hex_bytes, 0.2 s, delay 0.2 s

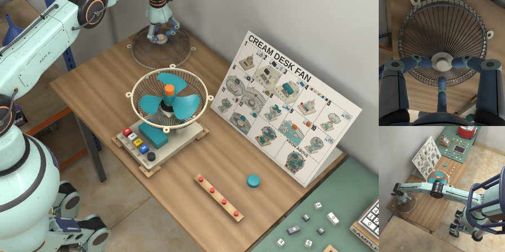R -109 1102 1204, 0 100 0, 54 0 -84, 42, tips 0 -29 133, 26 14 133, -25 15 133. Base. Camera 1168, 0 81 58, 100 0 0

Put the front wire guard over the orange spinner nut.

8007FF824800800800B44800800800800800800800800800800800800
